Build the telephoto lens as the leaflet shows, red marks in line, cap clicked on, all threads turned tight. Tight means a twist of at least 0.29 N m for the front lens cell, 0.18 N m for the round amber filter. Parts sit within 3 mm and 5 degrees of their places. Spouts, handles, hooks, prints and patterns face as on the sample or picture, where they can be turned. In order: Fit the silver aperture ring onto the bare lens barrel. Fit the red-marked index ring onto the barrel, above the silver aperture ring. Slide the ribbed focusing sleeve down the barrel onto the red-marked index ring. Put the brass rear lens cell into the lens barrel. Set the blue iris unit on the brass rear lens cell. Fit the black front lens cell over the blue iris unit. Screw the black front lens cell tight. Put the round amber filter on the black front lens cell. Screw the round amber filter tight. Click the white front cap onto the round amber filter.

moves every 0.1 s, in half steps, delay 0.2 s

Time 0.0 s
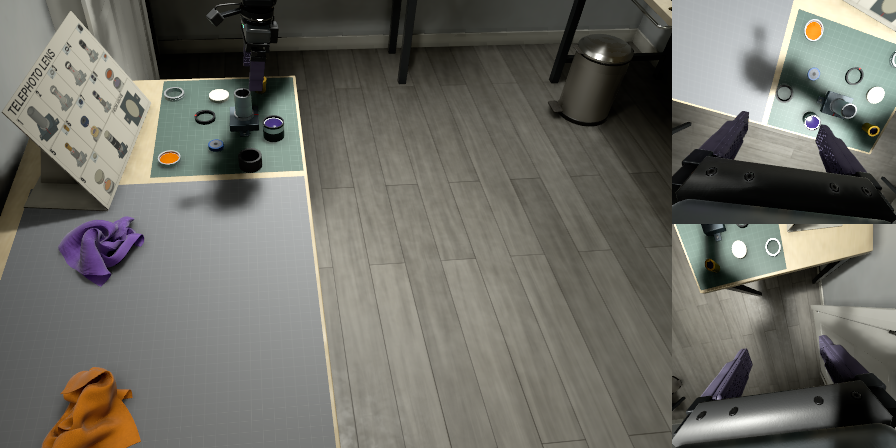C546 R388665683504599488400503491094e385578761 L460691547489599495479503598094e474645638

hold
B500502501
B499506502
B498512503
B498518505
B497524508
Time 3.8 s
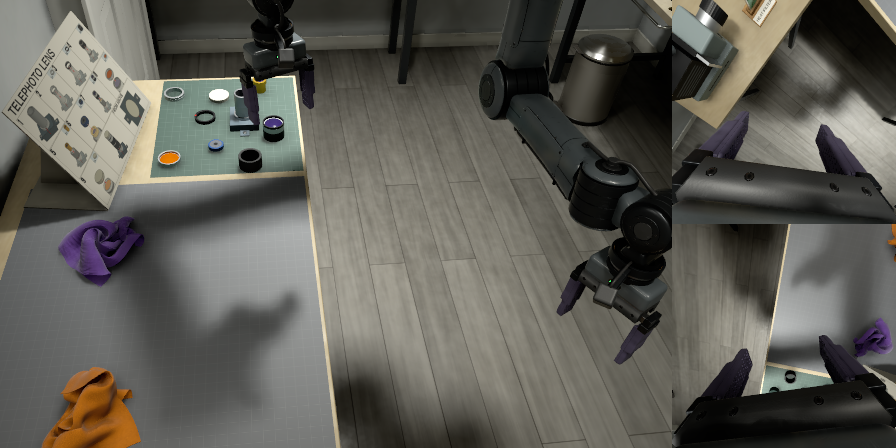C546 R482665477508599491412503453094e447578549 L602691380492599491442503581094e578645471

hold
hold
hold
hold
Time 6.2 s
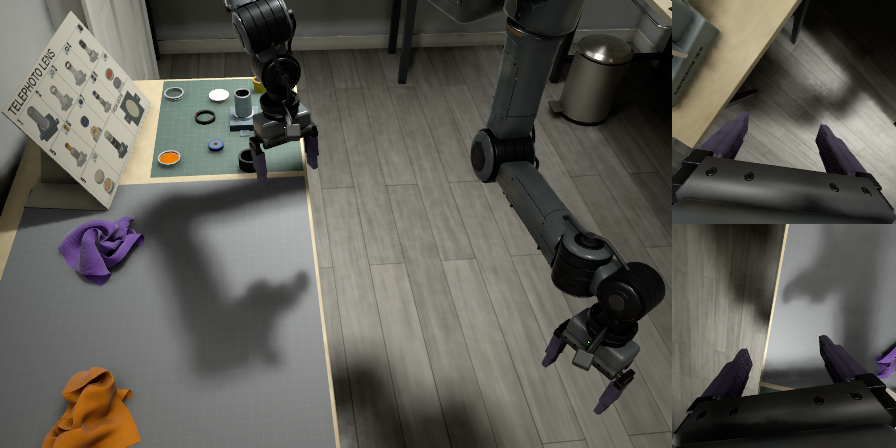C546 R483698475508599491412503452094e449611545 L604724379492599491442503581094e581677468

hold
hold
R494504510502504501500e496492505 L500502500
R484508524501510503500e488478514
R471514544500520504500
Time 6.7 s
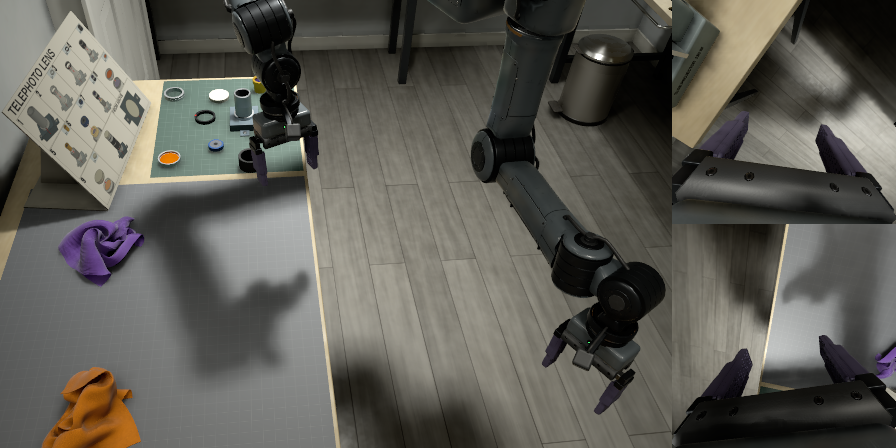C546 R483698475508599491412503452094e449611545 L604724379492599491442503581094e581677468

R462520562502526505500
R457524573504530506500
R453524578503534508500
R451524579503534508500
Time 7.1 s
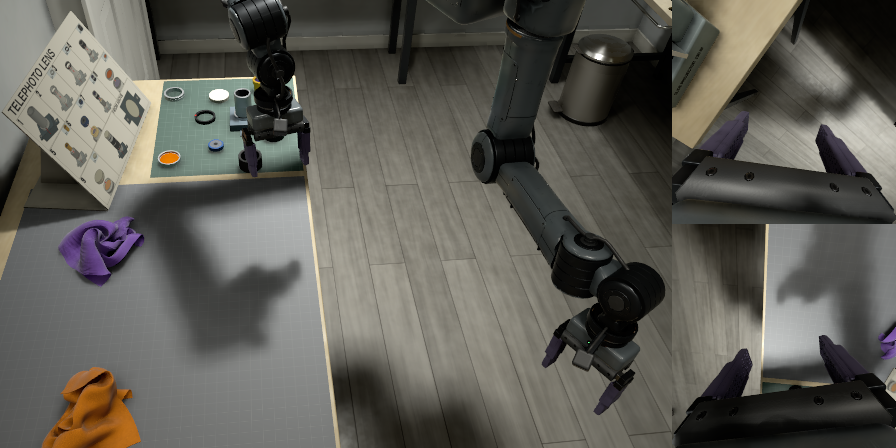C546 R477701484504600491406500465094e445609553 L604724379492599491442503581094e581678468

R451524579501534507500
R451524577501534509500
R451524577501534509500
R451526577499534508500
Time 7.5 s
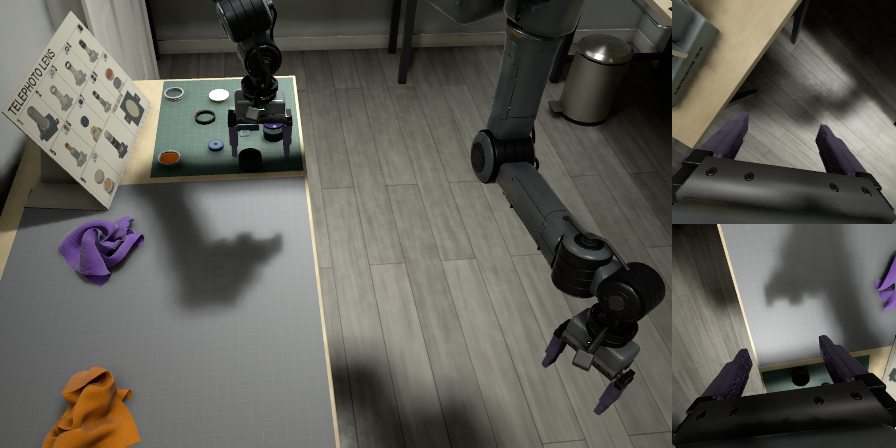C546 R468706499497600493401496487094e442611568 L604724379492599491442503581094e581678468

R453526580499534508500
R451524579499534508500
R451524577498534510477e508500572
R451524577496534509500e512498572
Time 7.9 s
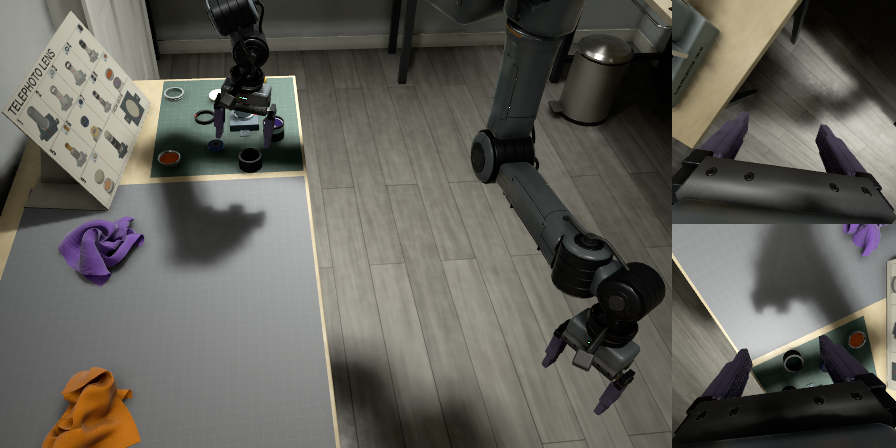C546 R457711517489599495402490514094e441613585 L604724379492599491442503581094e581678468

R451524577496532509500e516500573
R451524579496532509500e518500572
R453526580494534509500e521496571
R451524577494534510500e524498568
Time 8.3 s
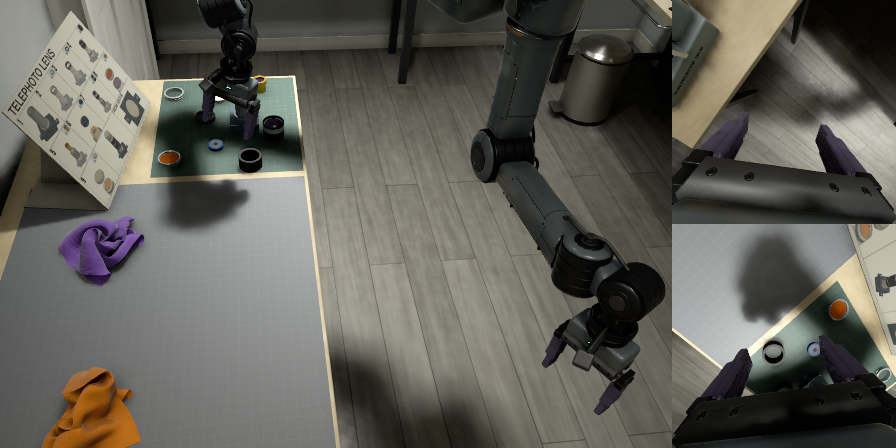C546 R444717536480598497411483542093e443613602 L604724379492599491441503581094e581677468

R451524577494532510500
R453524578494532510500
R451524577492532510500
R451524577492532510500
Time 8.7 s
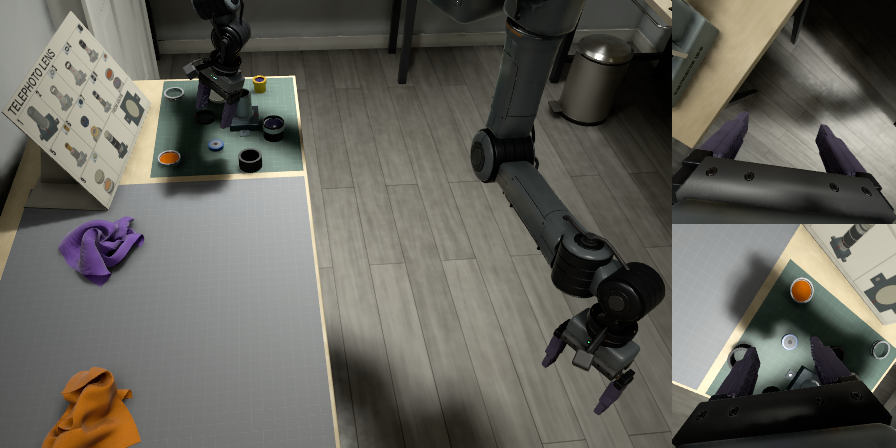C546 R433723554472596499426480564071e449613617 L604724379492599491442503581094e581677468

R453524580491532511500
R453524578489532511500
R453526578489532511500
R451524577488530513500e518496525
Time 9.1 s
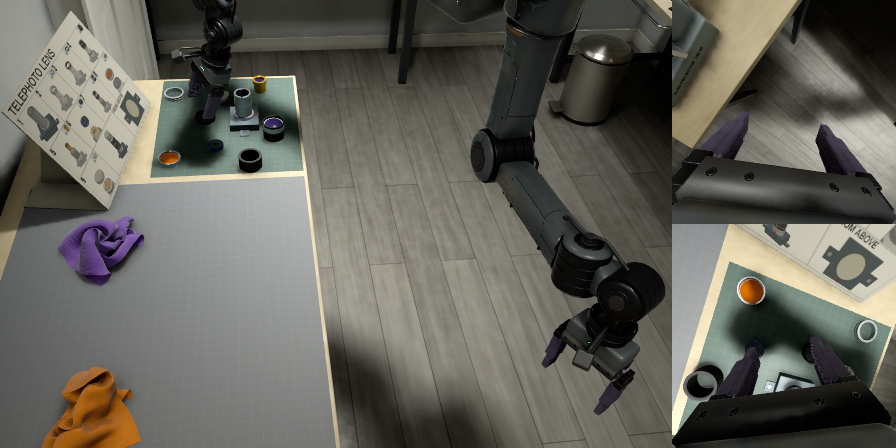C546 R422728571465594501447479582071e455612629 L604724379492599491442503581094e581677468

R451524577488530513500
R451524577489530511500
R454526576487530510500
R452526576487530512500
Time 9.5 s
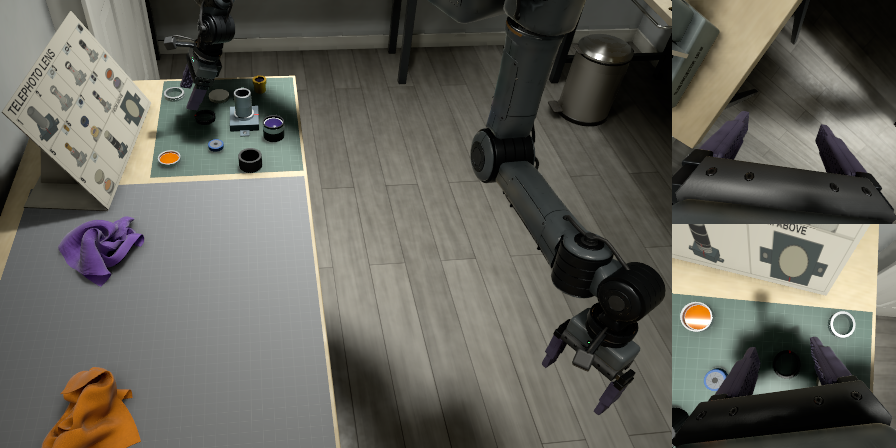C546 R411734589457590502470483594071e459612635 L604724379492599491442503581094e581677468

R452526576487530512500
R456524573487528512500
R461524564487524512500
R473520545490518509500
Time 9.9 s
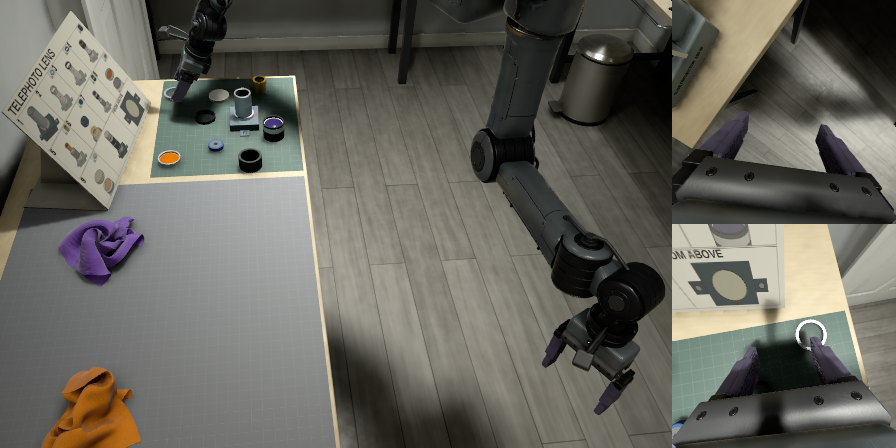C546 R400740606451587504494492599071e462615636 L604724379492599491442503581094e581677468

R482514527494512504500
R491506511
hold
hold
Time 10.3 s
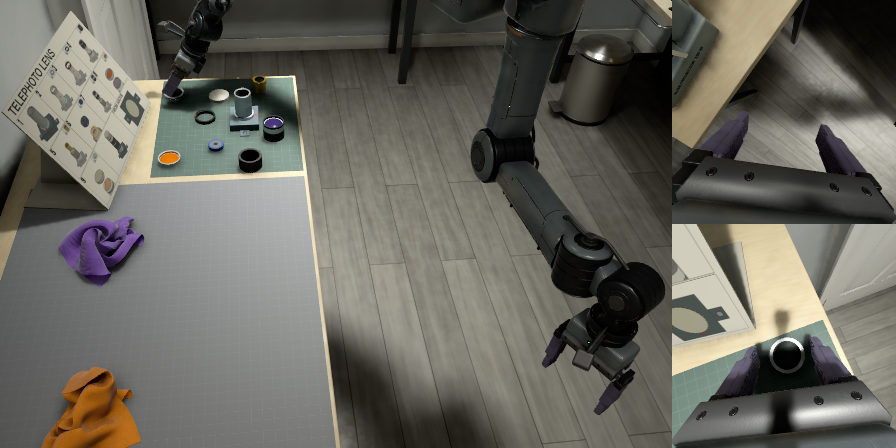C546 R394744617446584505508499600071e462619635 L604724379492599491442503581094e581677468

hold
hold
R500512500499500502500
R498522499
R501526498
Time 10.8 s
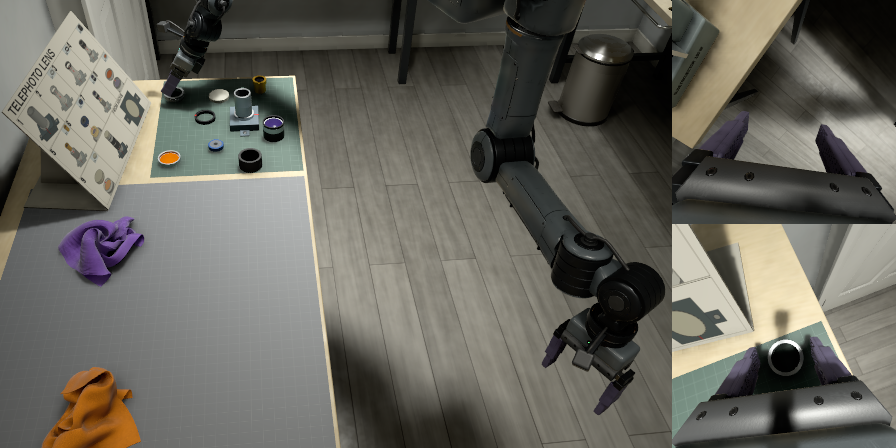C546 R393745617446584505509500600071e462619635 L604724379492599491442503581094e581677468

R499522497500500500460
R500514500500500500460
R500506500500500500460
hold
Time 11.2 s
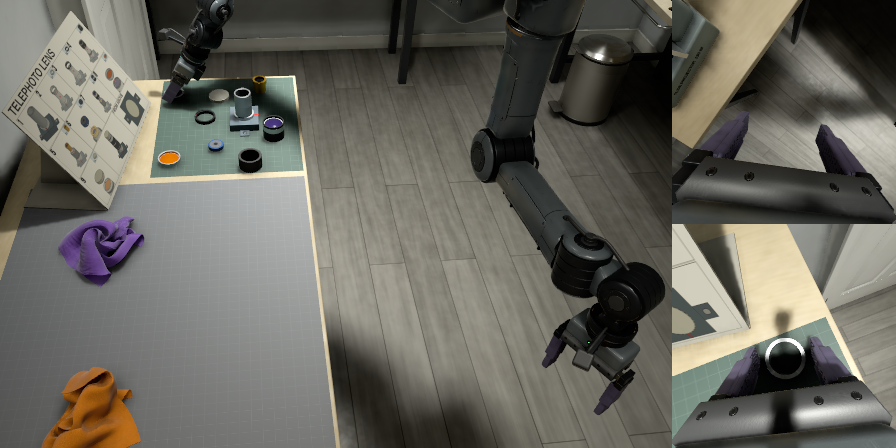C546 R393750617446584505509500600071e462623632 L604724379492599491442503581094e581677468

R500502500500500500460
R500500500500500500490
R500500500500500500490
R500500500500500500490
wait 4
R503488497500494500500
R509474493500486500500
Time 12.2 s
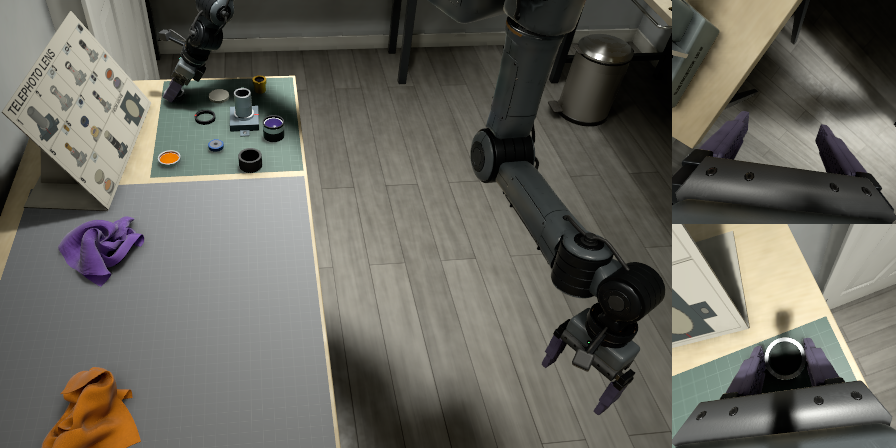C546 R393750617446584505509500600054e462624632 L604724379492599491442503581094e581677468

R523460486500478500500
R538452476500470500500
R549452468500464500500
R557456467500462500500
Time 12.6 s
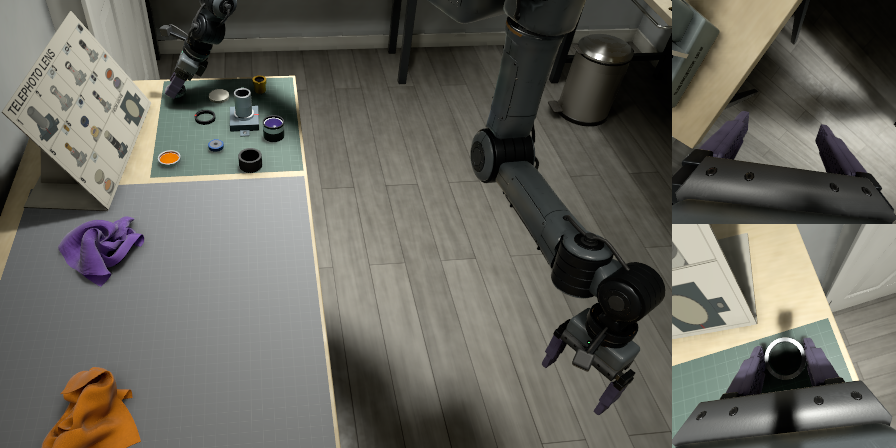C546 R395746616445584501502500600054e463619636 L604724379492599491442503581094e581677468

R557460465500464500500
R560464464498464499500
R563466463498464499500
R563468463500464500500
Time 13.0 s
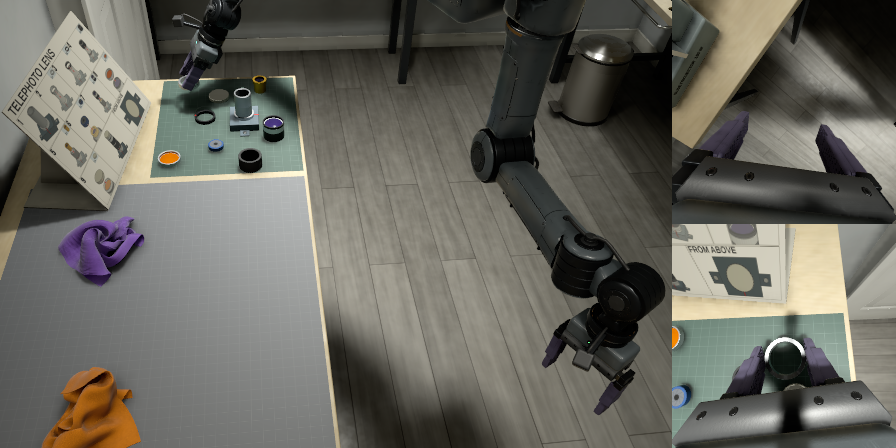C546 R408735608447584485472499596054e469610646 L604724379492599491442503581094e581677468

R563470463500464500500
R564472463498464499500
R566474464498464499500
R567476462500464500500
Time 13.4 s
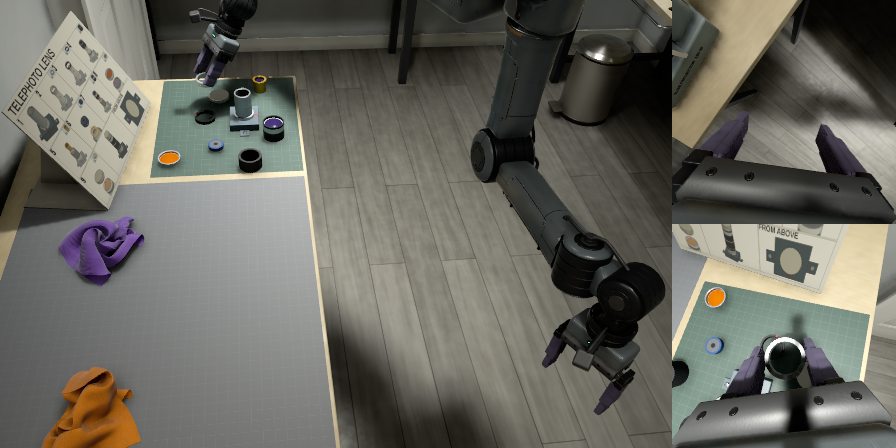C546 R422727600454584471446499584054e476603652 L604724379492599491442503581094e581677468

R568480460500464500500
R567486462500464500500
R552502472500472500500
R535518482501480498500
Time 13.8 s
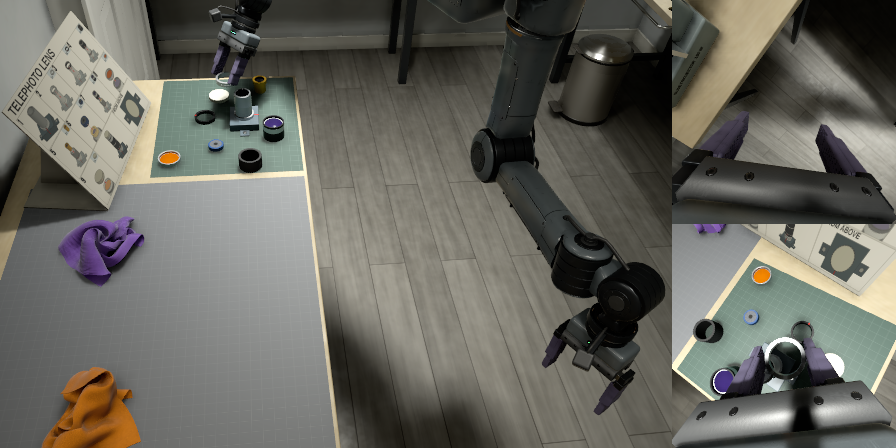C546 R435723593462584460427499569054e480599655 L604724379492599491442503581094e581677468

R517522490
R503516497
R500508500500500500500
hold
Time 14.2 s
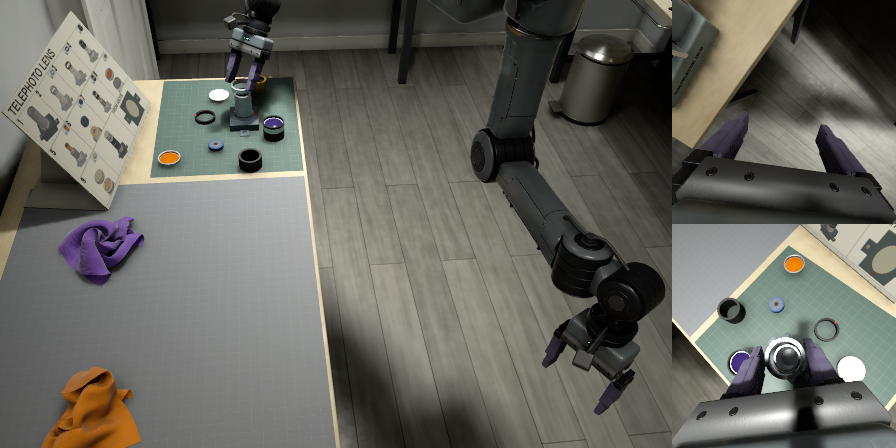C546 R446724587471584454415500553054e479600655 L604724379492599491442503581094e581677468

hold
hold
R499506504
R498510506498500499500
R499512502
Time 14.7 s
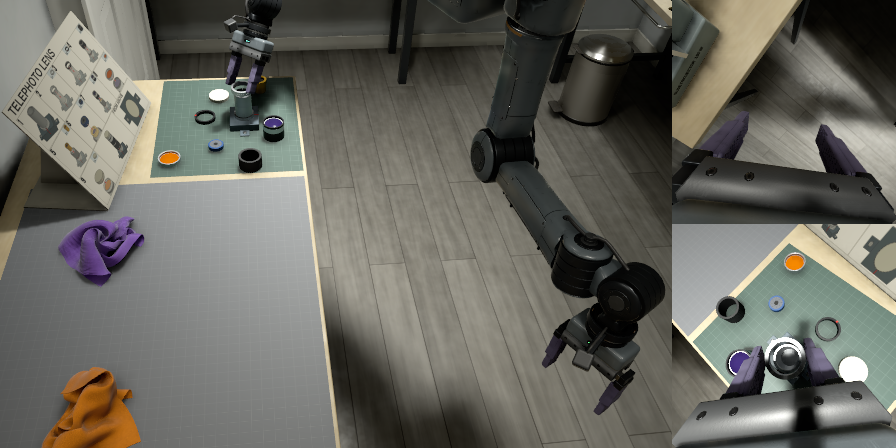C546 R446726587471584454415500553054e479601654 L604724379492599491442503581094e581677468

R500512500
R500516500
R500522500
R500532500
